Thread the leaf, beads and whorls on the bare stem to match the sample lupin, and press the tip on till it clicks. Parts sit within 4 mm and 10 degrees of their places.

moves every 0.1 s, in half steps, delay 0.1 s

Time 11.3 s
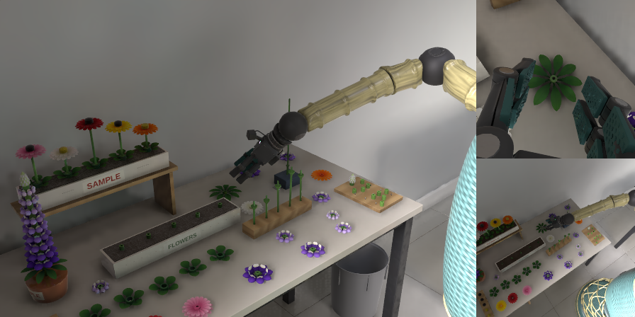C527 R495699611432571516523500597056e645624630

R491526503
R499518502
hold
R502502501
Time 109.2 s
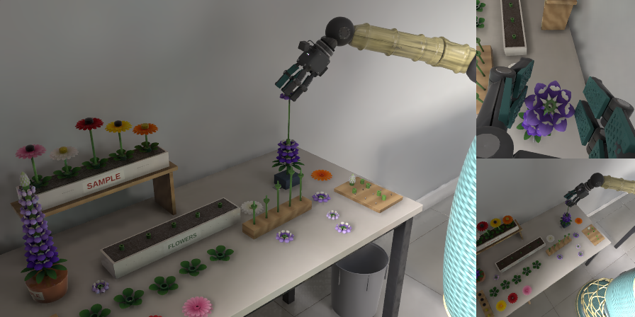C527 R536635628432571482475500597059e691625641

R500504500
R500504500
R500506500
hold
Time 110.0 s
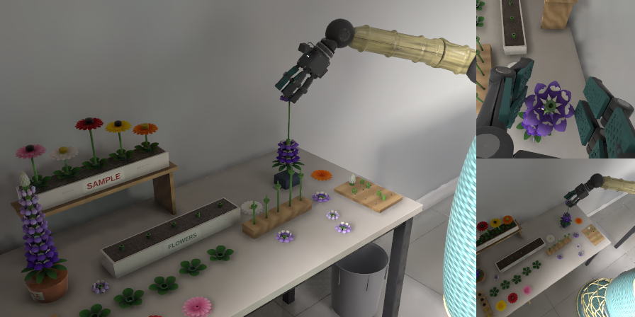C527 R536637628432571482475500597059e691626641

R500530500e505522503
R498542499
R498556499
R498560499
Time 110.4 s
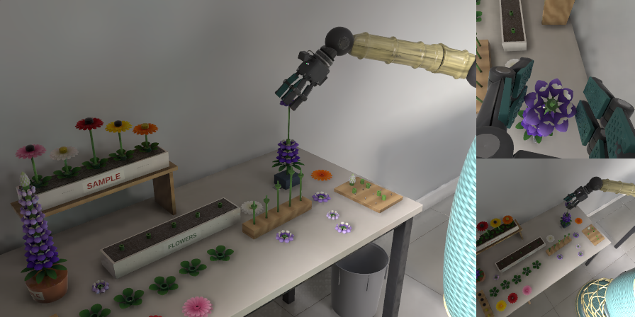C527 R535646628432571482475500597060e692631642

R501562498
R501562498
R501564498
R501562498
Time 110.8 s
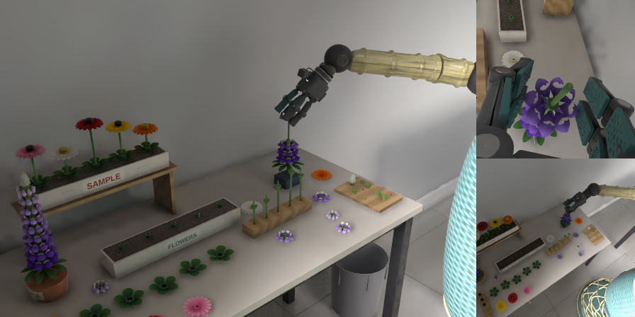C527 R536660628432571483475499597060e693637643

R501554498
R499542497e499528502
R498528499e502522501
R499516497500500500514
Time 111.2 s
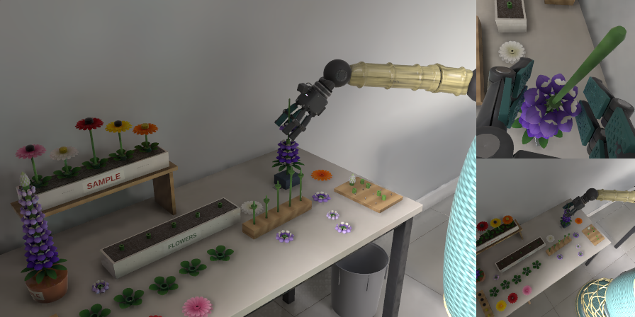C527 R536669628432571482475500597060e694642643

R501508498
hold
hold
hold
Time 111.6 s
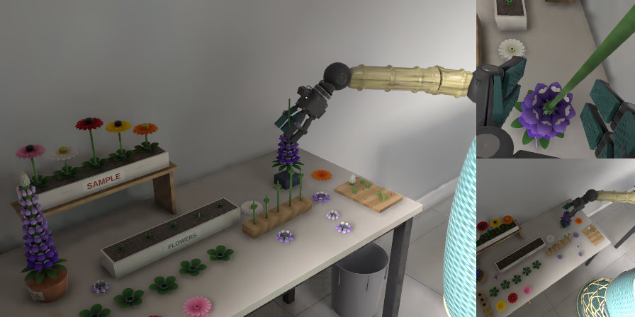C527 R536670628432571483475500597074e694643643

hold
R504494501
R515490503
R536482508
R555476512
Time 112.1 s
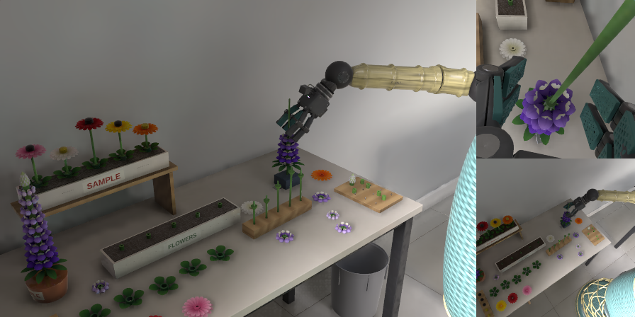C527 R539668629432571483475500597074e698642643

R574480510500506500500
R585490503498512499460
R590506489498518499460
R590524479500524500460e596500484
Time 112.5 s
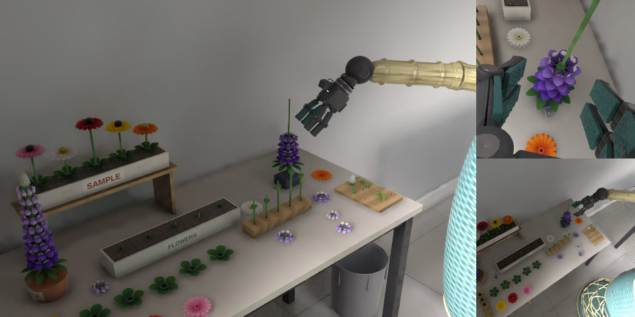C527 R557666629430571488483500599061e716639641

R591540471500530500465e594508480
R590546465500534500500
R589548462498536499500
R589548462498536499500
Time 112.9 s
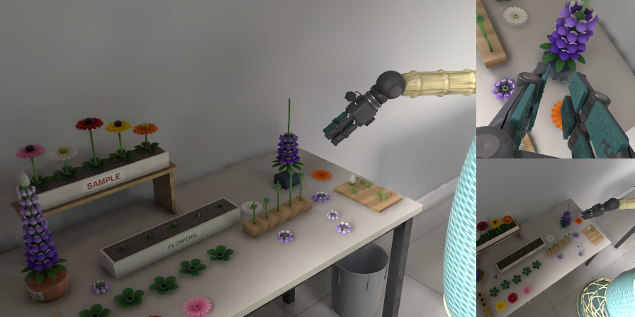C527 R577676622429570506509500600026e736641637

R586554464499534497500e565524477
R580560465499532497500
R565566472498528499500
R552568478500524500500
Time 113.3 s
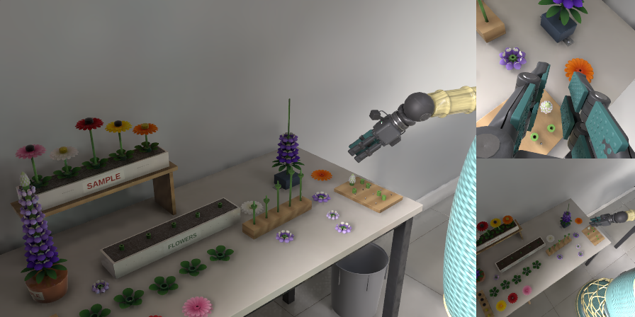C527 R595689615433570523532500595026e750647632

R535560485501516498500
R520550492499508497500
R508534496e502524497
R501518498e498518499
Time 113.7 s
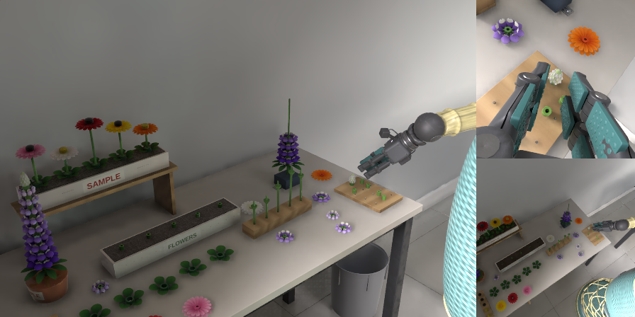C527 R600699613435571528540500592026e753653630

R500508500e496506499
Re500498500
hold
R498500499
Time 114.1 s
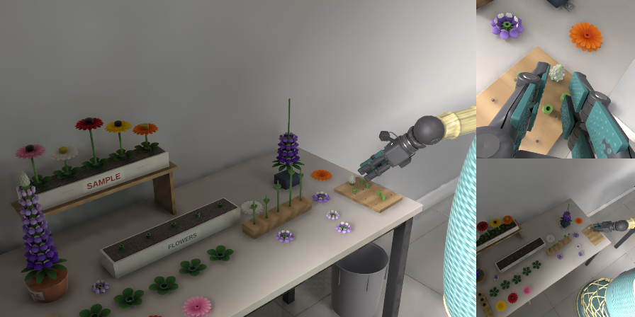C527 R600700613435571528540500592026e753653630

hold
hold
R500504500500502500492
R499510502
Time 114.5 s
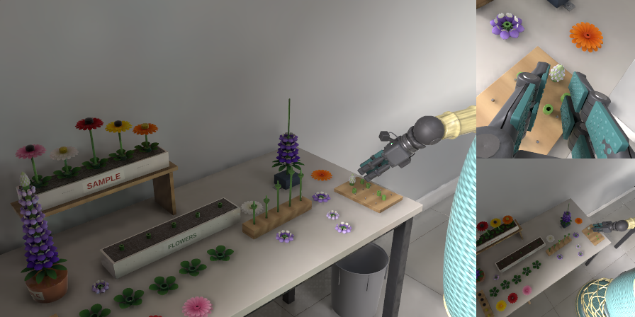C527 R600701613435571528540500592021e752653630

R499516502
R500520500
R500522500
R500522500
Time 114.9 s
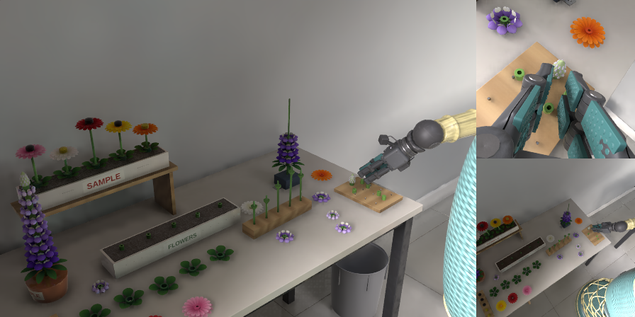C527 R600705614435571528540500591018e752655630

R500516500
R498508499
hold
hold
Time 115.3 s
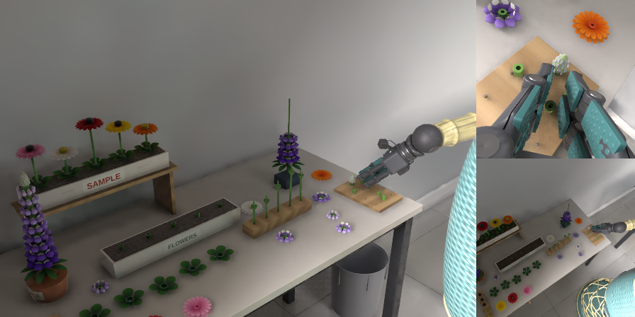C527 R600707614435571528540500592018e752656630

R500500500500500500492
hold
hold
hold
R500500500500500500497
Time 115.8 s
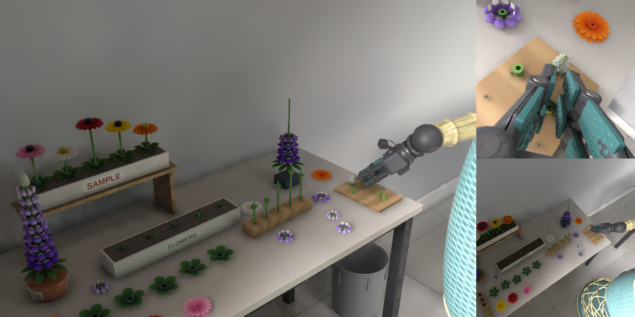C527 R600707614435571528540500592012e752656630

hold
hold
R498492499
R498482499500498500500
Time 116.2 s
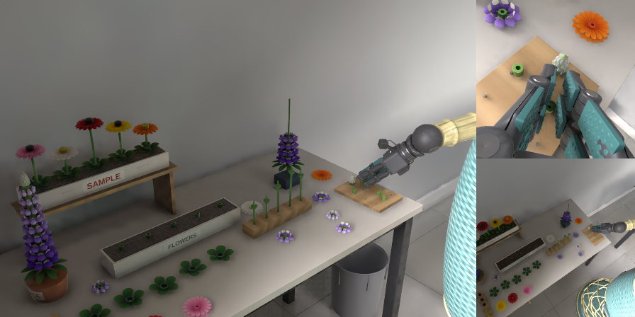C527 R600707614435571528540500592012e752656630

R490466500500496500500
R481452504500494500500e490478508
R467436506500490500500e478474511
R454426510500486500500
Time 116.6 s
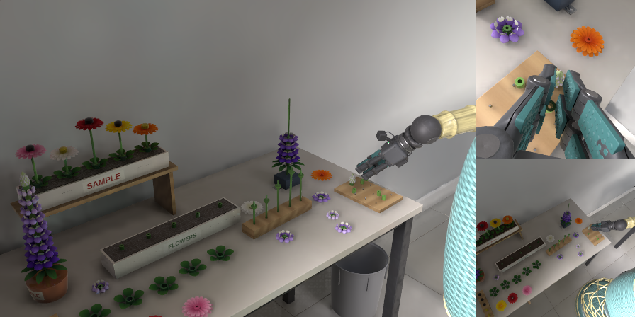C527 R596697615434571525536500593012e749651632

R446420511500482500500
R440418512500480500500
R438414513502478501500
R438416513502478501500e448462515
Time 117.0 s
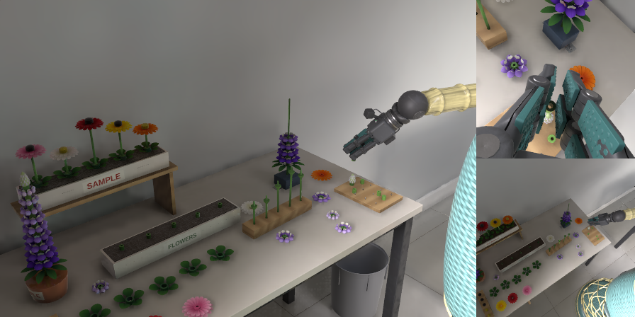C527 R583679617431571515522500598012e740641635

R439418514500480500500e451470515
R438418516500480500500
R438416513499480502500
R437416510499480502500
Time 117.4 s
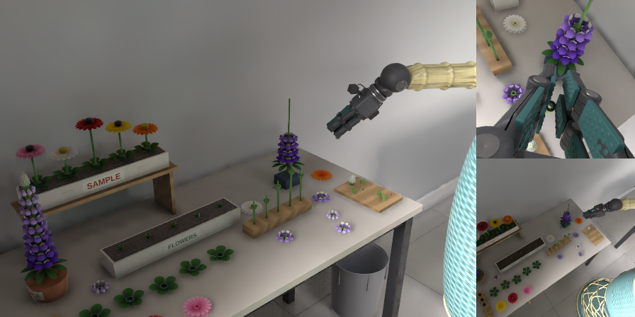C527 R570661620430571504506500600012e728633638

R438418513502478501500
R438420516502478501500e434480510
R437418514500480500500e430484510
R435422513500480500500
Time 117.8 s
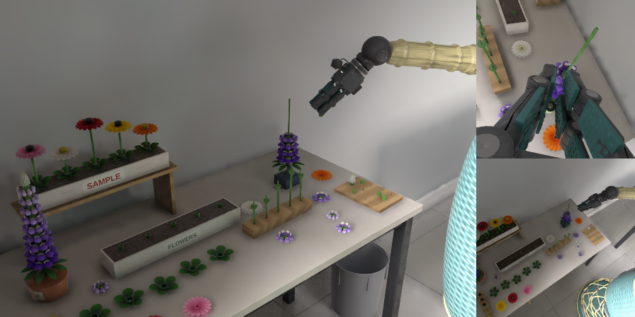C527 R556643623430571493490500599012e713627640

R432432514502480501500
R434446515501482503500
R439468514499488502500
R448486512500492500500
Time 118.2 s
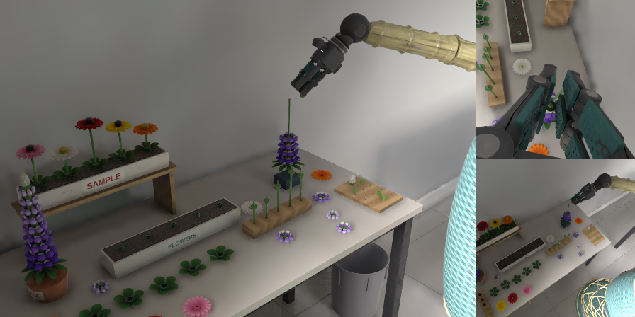C527 R542631626431571483477500597012e697624641

R461502507
R478512504
R491512503
R497508501
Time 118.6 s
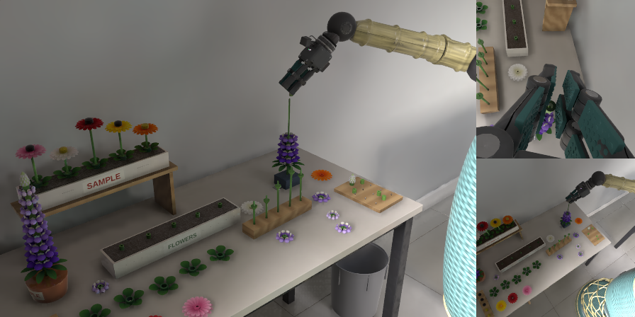C527 R537632628432571482475500597012e691625641

hold
hold
hold
hold
R497502501
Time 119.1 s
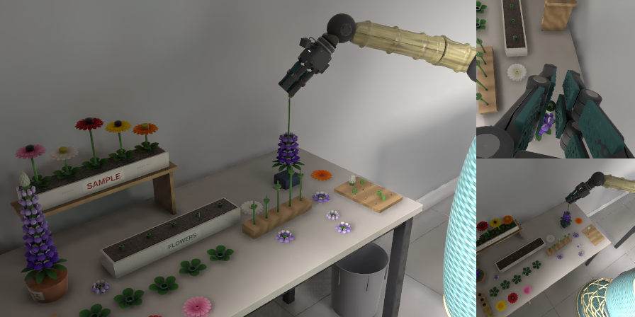C527 R536633628432571482475500597012e691625641

R494504501
R494506501
R497506501
R500508500
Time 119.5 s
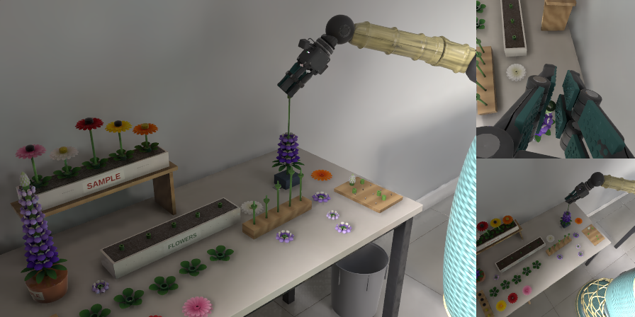C527 R536634628432571482475500597012e690625641

R500508500
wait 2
R499500497
hold
R500500500
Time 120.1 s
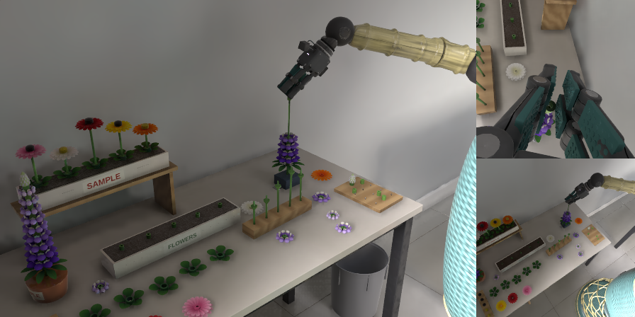C527 R536635628432571483475500597012e691626641

hold
R500504500
R500510500
R499524497
R499540497
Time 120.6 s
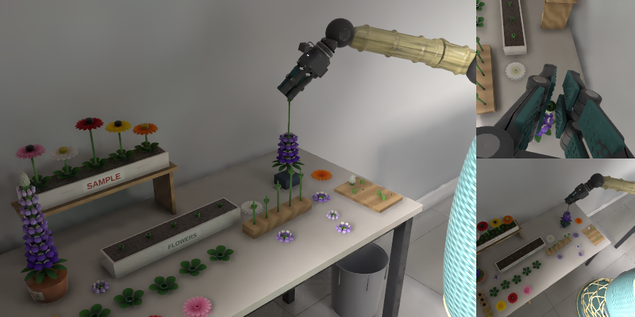C527 R536638628432571483475500597012e691627641

R500556500
R500570500e508542506
R500576500
R501576498
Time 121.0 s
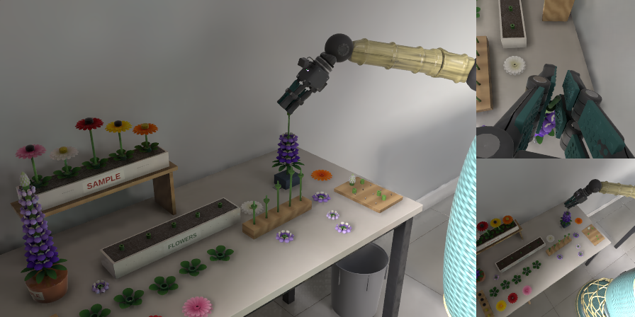C527 R536652628432571482475500597012e693635642

R501566498
R500554500
R498538499
R498522499
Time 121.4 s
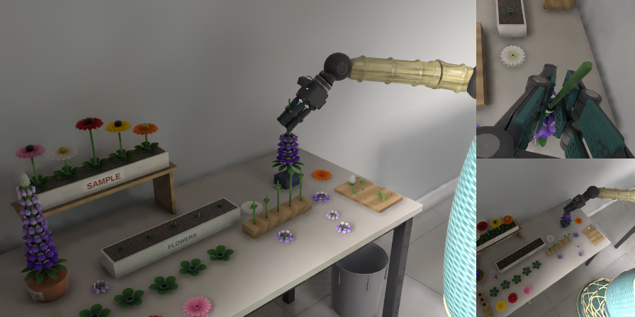C527 R536665628432571482475500597012e694640643

R501508498500500500510
R501502498
hold
hold
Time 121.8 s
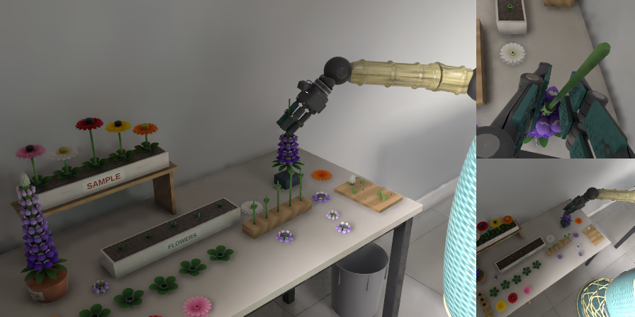C527 R536666628432571482475500597022e694641643

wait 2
R504496501
R513492502
R531482507
R546478510
